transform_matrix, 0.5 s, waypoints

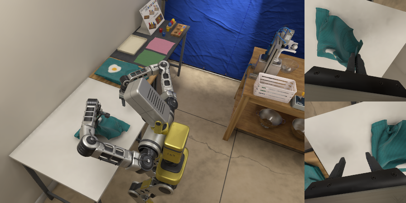R 391 -283 142, 0 0 -100, 6 100 0, 62. L 445 46 222, 6 -1 -100, 7 100 0, 5. Base. Camera -155 751 1385, 21 -65 -73, -93 -35 4
right matrix: -0.998 0.064 0.003 0.391 0.064 0.998 0.001 -0.283 -0.003 0.001 -1.000 0.142; gripper: 0.062
left matrix: -0.995 0.072 0.064 0.445 0.071 0.997 -0.007 0.046 -0.064 -0.002 -0.998 0.222; gripper: 0.005
base: 0.000 0.000 0.000

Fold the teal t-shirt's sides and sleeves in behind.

right matrix: -0.998 0.064 0.003 0.391 0.064 0.998 0.001 -0.282 -0.003 0.002 -1.000 0.141
left matrix: -0.991 0.067 0.114 0.500 0.067 0.998 -0.004 0.057 -0.114 0.004 -0.994 0.270; gripper: 0.000
